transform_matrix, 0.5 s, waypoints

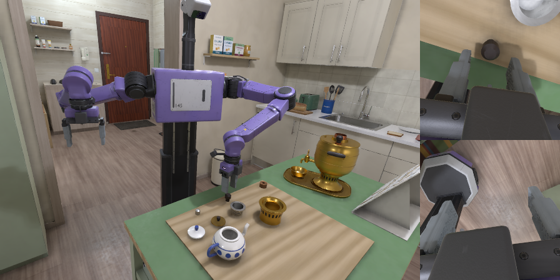R 320 -430 283, 0 0 -100, 0 -100 0, 94. L 416 101 76, 0 0 -100, 46 -89 0, 48. Base. Camera 1149 -284 578, -88 34 -34, 34 94 6
right matrix: 1.000 0.000 0.000 0.320 0.000 -1.000 0.000 -0.430 0.000 0.000 -1.000 0.283; gripper: 0.094
left matrix: 0.887 0.462 0.000 0.416 0.462 -0.887 0.004 0.101 0.001 -0.003 -1.000 0.076; gripper: 0.048
base: 0.000 0.000 0.000

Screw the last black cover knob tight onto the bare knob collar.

left matrix: 0.887 0.462 -0.002 0.416 0.462 -0.887 -0.004 0.101 -0.004 0.003 -1.000 0.032
